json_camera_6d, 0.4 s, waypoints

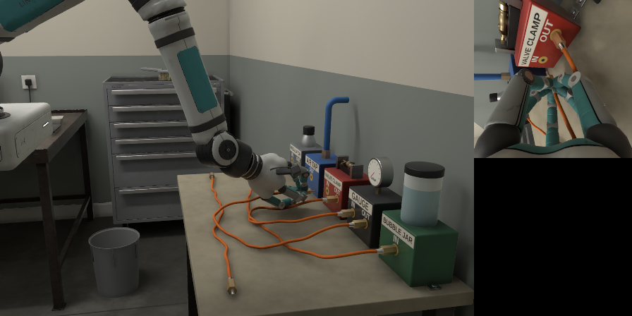R 148 78 1022, 75 38 54, -65 60 47, 7, tips 0 -12 141, 11 -4 143, 7 8 143, -8 8 142, -11 -5 143. Base. Camera 384, 0 -97 -26
{"arm": {"position": [0.148, 0.078, 1.022], "rotation": [0.150, 0.703, -0.695, -0.647, 0.602, 0.469], "gripper": 0.007, "thumb": [0.000, -0.012, 0.141], "index": [0.011, -0.004, 0.143], "middle": [0.007, 0.008, 0.143], "ring": [-0.008, 0.008, 0.142], "little": [-0.011, -0.005, 0.143]}, "base": [0.000, 0.000, 0.000]}

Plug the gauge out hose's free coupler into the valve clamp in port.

{"arm": {"position": [0.160, 0.081, 1.025], "rotation": [0.152, 0.700, -0.698, -0.645, 0.605, 0.467], "gripper": 0.024, "thumb": [0.000, 0.008, 0.125], "index": [-0.024, 0.008, 0.109], "middle": [-0.015, -0.021, 0.108], "ring": [0.015, -0.021, 0.108], "little": [0.024, 0.008, 0.108]}, "base": [0.000, 0.000, 0.000]}
